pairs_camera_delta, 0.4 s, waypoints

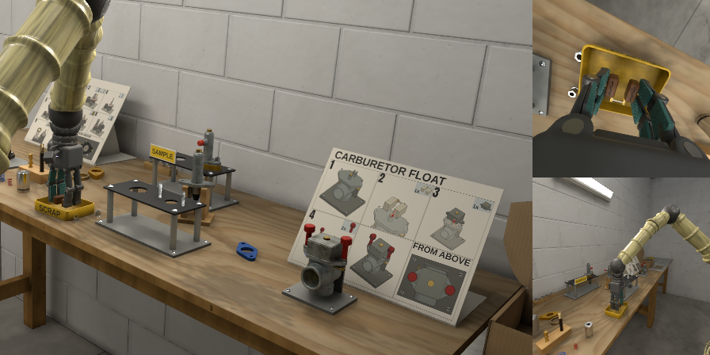R -539 52 1678, -10 96 28, -85 -23 48, 47. Base. Camera 595, 9 -96 -27

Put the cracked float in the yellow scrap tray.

position x=-2 y=+16 z=+5 rotation rx=+0.0 ry=-0.5 rz=-0.1 grip=-3 | base forward=+0 left=+0 turn_left=+0.0
